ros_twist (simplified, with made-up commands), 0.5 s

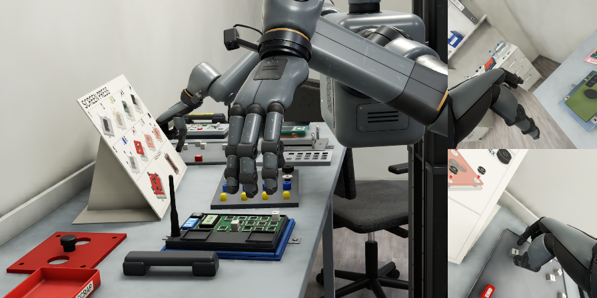R 511 -469 42, 3 -1 -100, 98 -21 3, 12, tips 17 27 123, 25 66 125, 6 44 75, -13 40 67. L 283 597 248, -2 2 -100, -39 -92 -1, 96, tips 17 13 122, 29 -106 123, 6 -107 125, -18 -107 121. Base. Camera 297 1381 460, 4 -97 -23, -100 -2 -6

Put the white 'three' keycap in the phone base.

right_twist: {linear: {x: 0.001, y: 0.004, z: -0.030}, angular: {x: 0.01, y: -0.01, z: 0.02}}
right_gripper: {position: 0.011}
right_thumb: {thumb_x: 0.000, thumb_y: 0.000, thumb_z: 0.000}
right_index: {index_x: 0.000, index_y: 0.000, index_z: 0.000}
right_middle: {middle_x: 0.000, middle_y: 0.000, middle_z: 0.000}
right_ring: {ring_x: 0.000, ring_y: 0.000, ring_z: 0.000}
left_twist: {linear: {x: 0.000, y: 0.000, z: 0.000}, angular: {x: 0.00, y: 0.00, z: 0.00}}
left_gripper: {position: 0.096}
left_thumb: {thumb_x: 0.000, thumb_y: 0.000, thumb_z: 0.000}
left_index: {index_x: 0.000, index_y: 0.000, index_z: 0.000}
left_middle: {middle_x: 0.000, middle_y: 0.000, middle_z: 0.000}
left_ring: {ring_x: 0.000, ring_y: 0.000, ring_z: 0.000}
cmd_vel: {linear: {x: 0.000, y: 0.000}, angular: {z: 0.000}}
